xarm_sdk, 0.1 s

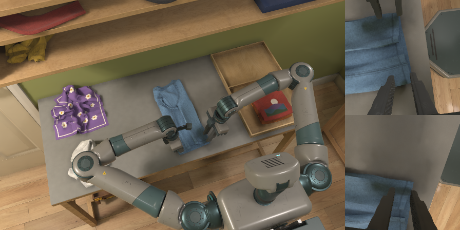R 449 22 851, 0 25 -97, -100 -3 -1, 30. L 437 168 854, 0 -24 -97, -100 -3 1, 31. Base. Camera -106 368 2191, 47 -14 -87, -30 -95 -1
right.set_servo_cartesian([449.4, 21.8, 851.0, -179.4, 14.3, -87.9])
right.set_gripper_position(201)
left.set_servo_cartesian([436.6, 168.4, 853.6, 179.5, -14.0, -87.9])
left.set_gripper_position(203)
base.move(0.0, 0.0, 0.0)

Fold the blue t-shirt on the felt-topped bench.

right.set_servo_cartesian([449.4, 22.3, 850.1, -179.4, 14.0, -87.6])
left.set_servo_cartesian([436.2, 168.0, 852.1, 179.4, -13.5, -87.9])
base.move(0.0, -0.2, 0.0)
